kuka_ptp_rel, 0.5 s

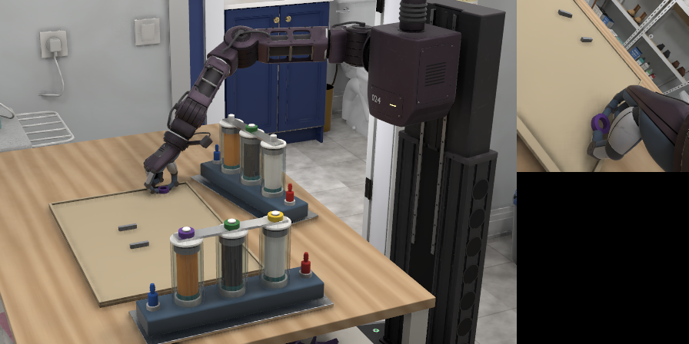R joints 93 36 -121 72 70 -34 53, 644 -199 6, 0 0 -100, 100 6 0, 14, tips 15 19 91, 15 53 92, 5 37 54, -8 33 49, -18 33 44. Torso joints 670. Base. Camera 1517 1502 847, -52 -76 -38, -83 56 1

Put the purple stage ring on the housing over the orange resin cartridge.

PTP_REL {A1 11.25, A2 7.98, A3 0.78, A4 16.62, A5 -0.37, A6 -5.81, A7 -1.14}
GRIP(0.0)
SET_middle({middle_x 0.0, middle_y 0.9, middle_z -1.6})
SET_ring({ring_x -0.9, ring_y 0.9, ring_z -0.7})
SET_little({little_x -0.5, little_y 2.0, little_z -1.6})
